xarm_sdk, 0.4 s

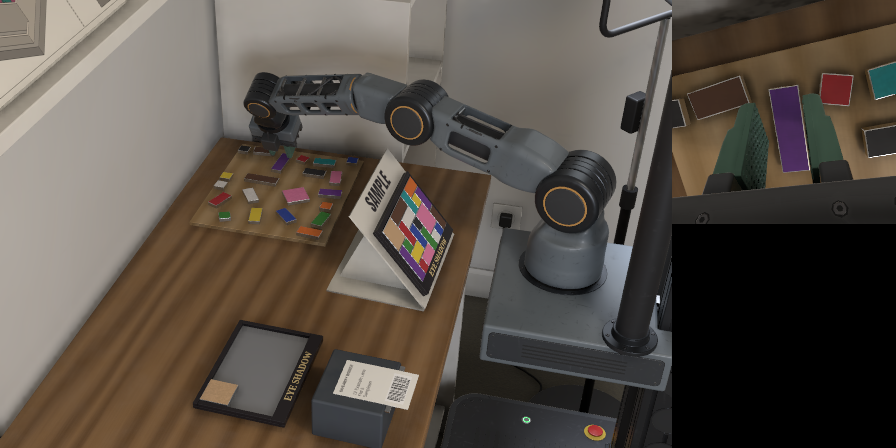R 673 -263 49, -2 -48 -88, -100 6 -1, 28. Base. Camera 110 1479 1111, 20 -80 -57, -97 -25 1
arm.set_servo_cartesian([672.7, -263.3, 49.1, -179.7, -28.4, -93.5])
arm.set_gripper_position(255)
base.move(0.0, 0.0, 0.0)

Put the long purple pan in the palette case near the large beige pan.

arm.set_servo_cartesian([672.0, -263.1, 34.4, -180.4, -28.1, -93.1])
